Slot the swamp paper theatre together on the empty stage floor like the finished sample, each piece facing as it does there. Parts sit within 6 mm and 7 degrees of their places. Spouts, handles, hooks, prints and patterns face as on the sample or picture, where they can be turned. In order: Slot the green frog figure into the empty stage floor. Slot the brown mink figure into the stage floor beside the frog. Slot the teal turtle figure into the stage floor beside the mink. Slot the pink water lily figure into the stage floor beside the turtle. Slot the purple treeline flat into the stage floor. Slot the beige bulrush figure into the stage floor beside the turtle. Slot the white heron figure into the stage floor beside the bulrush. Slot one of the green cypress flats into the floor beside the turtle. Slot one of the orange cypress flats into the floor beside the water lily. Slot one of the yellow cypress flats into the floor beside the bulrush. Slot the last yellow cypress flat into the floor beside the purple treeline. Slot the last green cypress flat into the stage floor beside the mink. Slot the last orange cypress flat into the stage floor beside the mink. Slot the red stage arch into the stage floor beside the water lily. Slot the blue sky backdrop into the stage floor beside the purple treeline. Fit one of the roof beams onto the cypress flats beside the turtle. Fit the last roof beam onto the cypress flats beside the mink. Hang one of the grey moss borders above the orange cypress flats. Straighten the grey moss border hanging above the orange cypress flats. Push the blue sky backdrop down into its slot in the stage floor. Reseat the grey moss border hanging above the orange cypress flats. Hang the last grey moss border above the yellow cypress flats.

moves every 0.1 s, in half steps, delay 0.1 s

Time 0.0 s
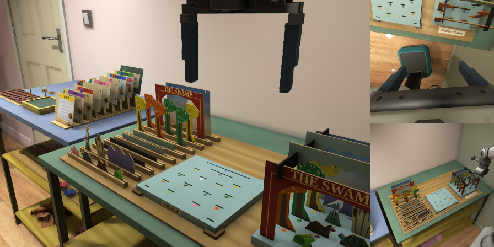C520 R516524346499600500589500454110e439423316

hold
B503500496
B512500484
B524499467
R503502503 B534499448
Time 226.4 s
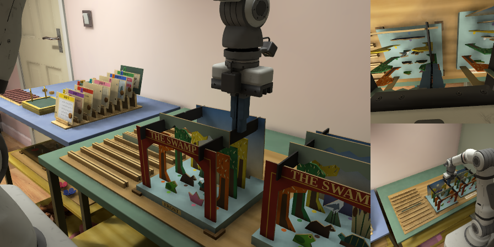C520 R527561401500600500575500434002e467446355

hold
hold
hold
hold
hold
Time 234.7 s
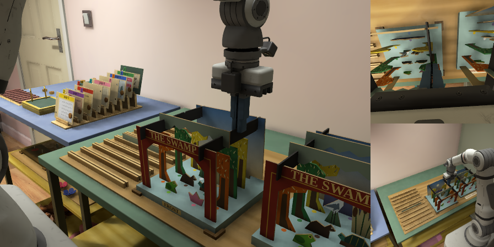C520 R527561401500600500575500434002e467446355

hold
hold
hold
hold
hold
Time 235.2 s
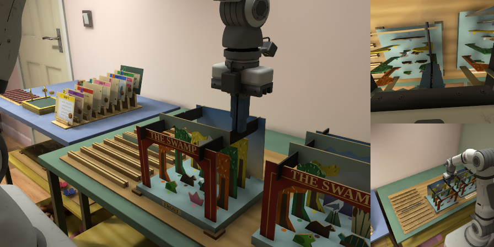C520 R527561401500600500575500434002e467446355

hold
hold
hold
hold
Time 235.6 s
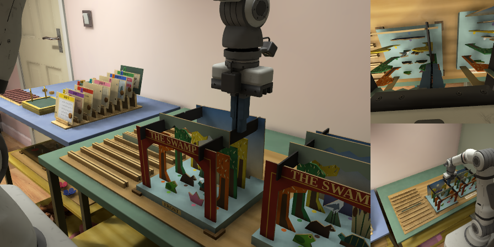C520 R527561401500600500575500434002e467446355

hold
hold
hold
hold
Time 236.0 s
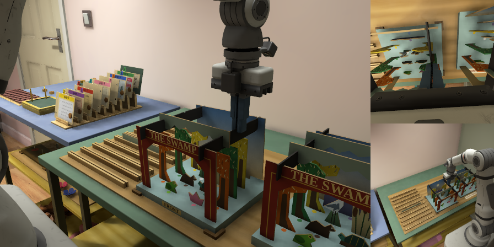C520 R527561401500600500575500434002e467446355

hold
hold
hold
hold
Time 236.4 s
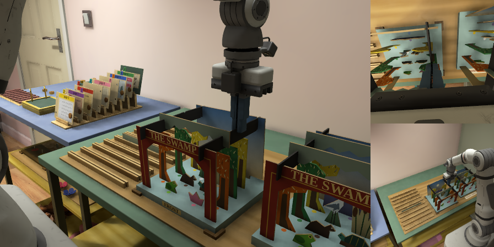C520 R527561401500600500575500434002e467446355

hold
hold
hold
hold
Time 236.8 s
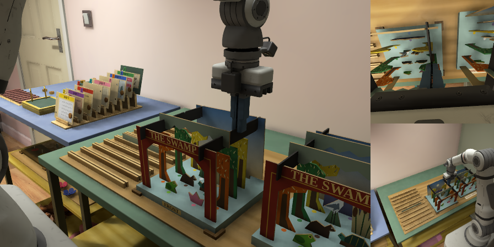C520 R527561401500600500575500434002e467446355

hold
hold
hold
hold
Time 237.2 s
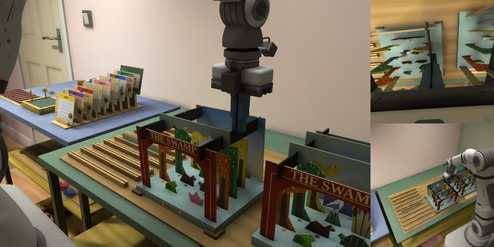C520 R527561401500600500575500434002e467446355

R501502501497500500500
hold
R503504503497500503500
hold
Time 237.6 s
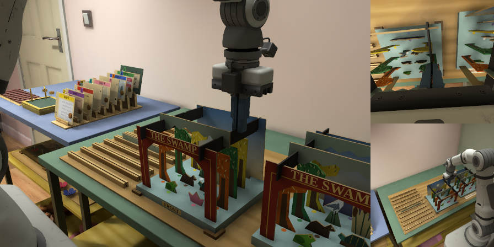C520 R527561401500600499575500434002e468447356

R501502501497500503500
R501502501
R501504501499500501500
hold
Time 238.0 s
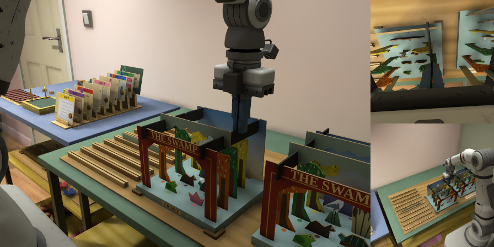C520 R527561401498600498575500434002e469448357

R500500500
hold
hold
R501500501
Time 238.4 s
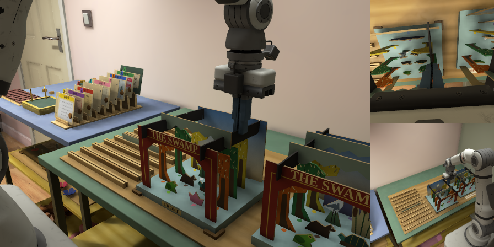C520 R527562402497600498575500434002e469448357

R503500503
R506500505
R505500507
R505500507
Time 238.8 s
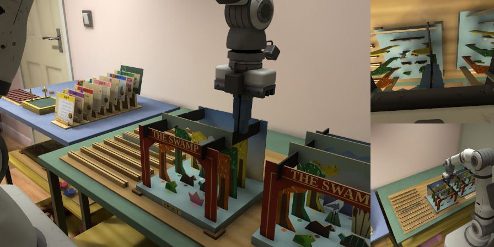C520 R528562402497600498575500434002e470448358

R505500507
R507500507
R507500507
R506500505
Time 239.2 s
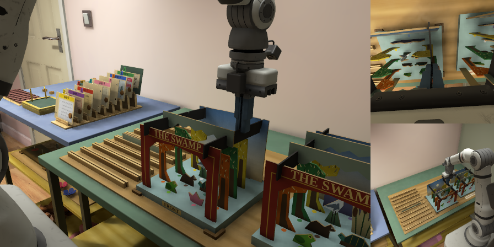C520 R529562403497600497575500434002e471449359

hold
hold
hold
hold
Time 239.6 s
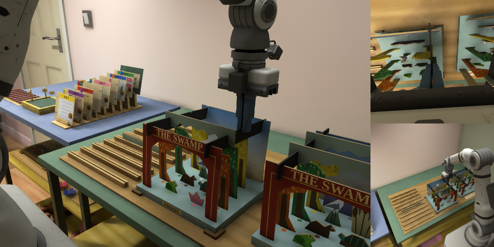C520 R530562404497600497575500434002e471449359

hold
hold
hold
hold
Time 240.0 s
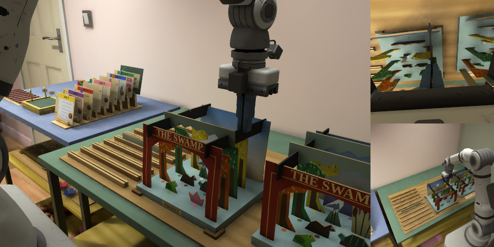C520 R530562404498600498575500434002e471449359

R500500500499500501500
R499500501
hold
hold
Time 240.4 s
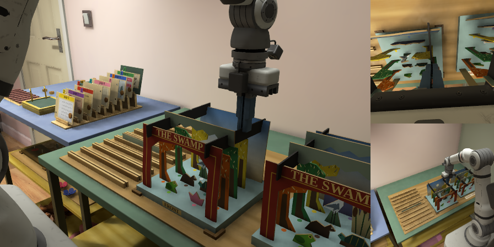C520 R530562404497600497575500434002e471449359

hold
hold
hold
hold
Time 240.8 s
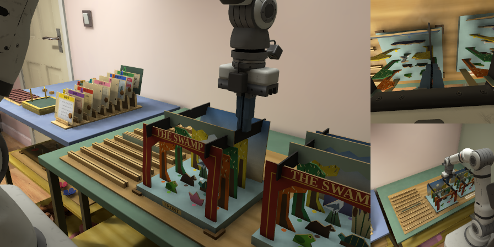C520 R530562404497600497575500434002e471449359

hold
hold
hold
hold
